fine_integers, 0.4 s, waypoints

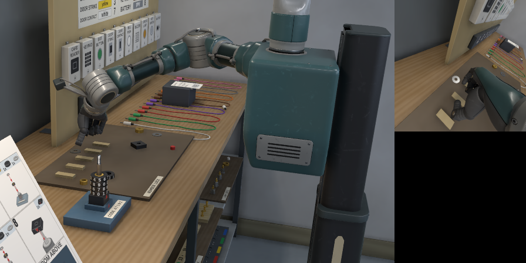R 601 -261 63, 24 9 -97, 29 -96 -2, 28, tips 16 17 107, 16 76 107, 7 44 74, -10 40 66, -21 39 59. Base. Camera 16 1088 605, 17 -93 -32, -98 -20 6
60098,-26078,6263,-30268,-4384,-3979,2762,1641,1728,10676,1615,7596,10734,657,4384,7399,-957,3969,6581,-2119,3855,5890,0,0,0

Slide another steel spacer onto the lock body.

63687,-31608,1326,-30827,-1067,-4123,2743,1649,1736,10672,1568,7595,10723,659,4396,7384,-958,3969,6585,-2071,3863,5814,-12,-15,1
